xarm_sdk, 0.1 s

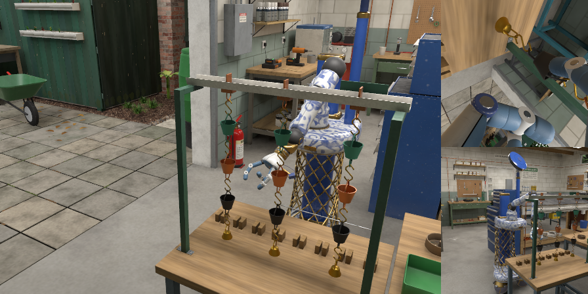R 666 -47 236, 68 -35 -65, 60 -25 76, 68, tips 0 29 102, 43 24 147, -42 24 147. Base. Camera 1873 475 910, -81 -46 -37, -49 87 0
arm.set_servo_cartesian([666.4, -46.7, 235.6, 130.2, 2.2, 64.6])
arm.set_gripper_position(410)
arm.move_thumb(0.0, 28.5, 102.4)
arm.move_index(43.0, 24.0, 147.0)
arm.move_middle(-42.4, 24.5, 146.8)
base.move(0.0, 0.0, 0.0)

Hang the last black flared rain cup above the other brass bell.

arm.set_servo_cartesian([644.2, -43.5, 246.3, 130.5, 2.4, 64.3])
arm.set_gripper_position(407)
arm.move_thumb(0.0, 28.4, 102.2)
arm.move_index(42.7, 23.9, 147.0)
arm.move_middle(-42.1, 24.4, 146.7)
base.move(0.1, 0.1, 0.0)
